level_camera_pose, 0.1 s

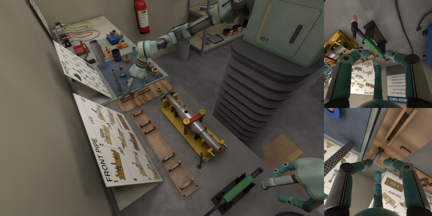R -210 604 670, -44 89 -15, 49 9 -87, 30, tips 0 -23 146, 19 12 146, -20 12 147. L 282 497 110, -38 92 5, 45 24 -86, 42, tips 0 29 147, 25 -14 147, -25 -14 147. Base. Camera 687, -5 76 64, 100 7 0
R447651417456589485549509413030t500500500i500500500m500500500 L571624278462592505545524414042t500500500i500500500m500500500 B500500500

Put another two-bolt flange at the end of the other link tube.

R447653417456589485549509413030
